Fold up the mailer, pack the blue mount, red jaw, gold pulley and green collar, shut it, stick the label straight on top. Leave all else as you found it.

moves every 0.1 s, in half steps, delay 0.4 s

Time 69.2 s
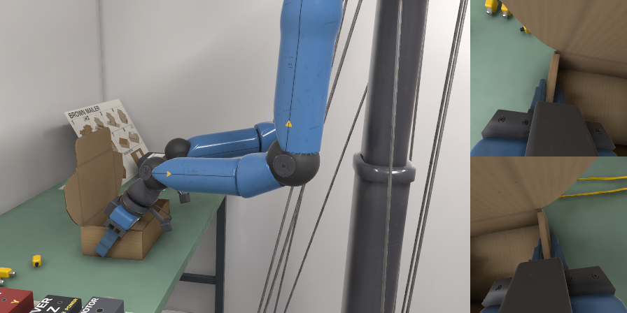C514 R433613530445583508512498599013e540545544 L427613476444583504513504599015e529545439

hold
hold
hold
R498506501 L495522497499500506490
R498502501503500505522 L496504501503500507520
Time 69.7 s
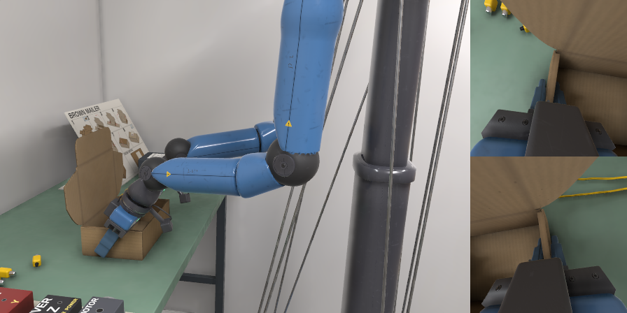C514 R433613530445583508512498599013e540545544 L427613476445583503513504599015e528545440

R498498501 L496498501
R498496501 L496494501500500508500
hold
R502492499504500501500 L502490499497500503500
R515462497502500492500 L515462497497500495500
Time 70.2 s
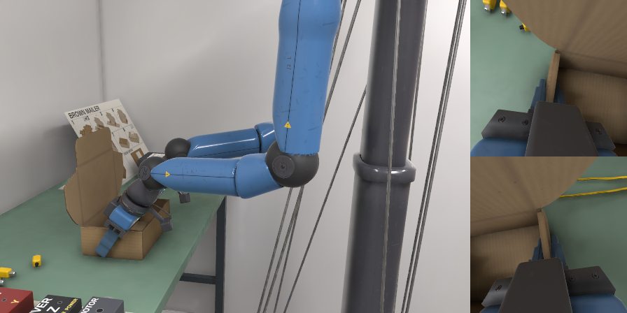C514 R433613530445583508512498599013e541546544 L427613476445584505512503599014e529546439

R528424496497500485500 L528426496499500485500
R541412499496500481500 L537412490498500481500
R547414509497500479500 L541414481499500479500
R554430531495500476500 L547430460499498477500
R564446552495500476500 L550446438499498477500
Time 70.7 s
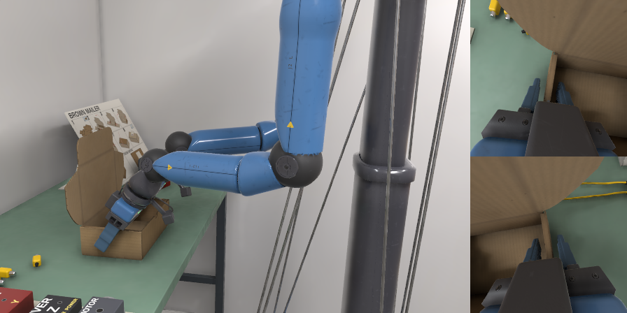C514 R435606530447584509512497599035e542546545 L429606477446584504512503599035e531546438

R567458563495500478500 L553458424499500477500
R568464568497500479500 L552464420499500477500
R563470564496500481500 L549468425499500479500
R553474554498502483500 L539472437500500484500
R536482537499502487500 L529482457499500487500
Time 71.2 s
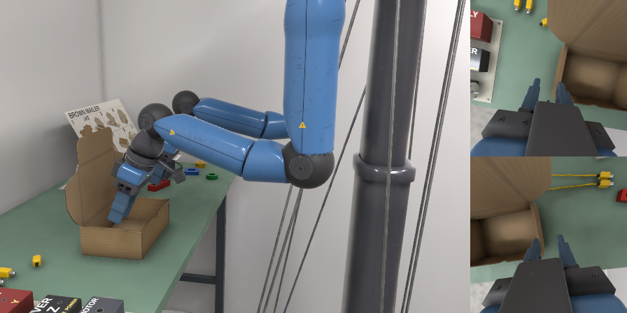C514 R450587538465593505512499599035e548546546 L441587466464593503512501599035e536545437

R521490524500500492500 L517490473
R511494513 L508496485499500496500
hold
L500500498
hold
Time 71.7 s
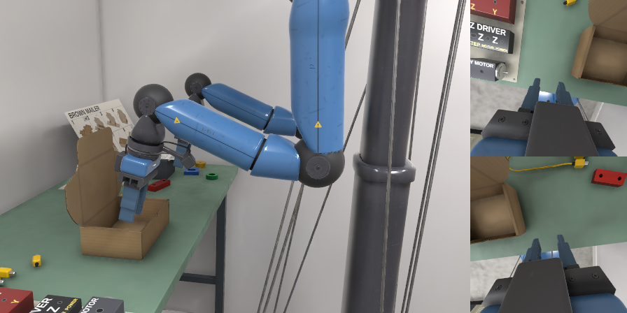C514 R463580551478598502512500599035e553545545 L451580450478597503512500599035e540545437

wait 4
R504498501 L504498501
L504496501
R504498501
hold
hold
